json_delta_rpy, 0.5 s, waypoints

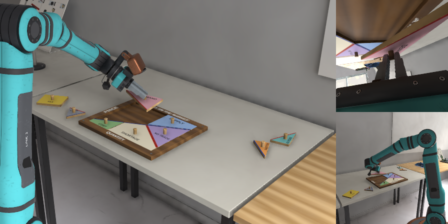R 656 302 88, 58 -56 -59, 70 72 1, 12. Base. Camera -124 -1105 776, 48 76 -43, 85 -53 1

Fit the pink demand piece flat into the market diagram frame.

{"arm": {"position": {"x": 8.3, "y": -17.0, "z": -35.4}, "rotation": {"roll": -0.4, "pitch": 0.4, "yaw": -12.0}, "grip": 0.00}}
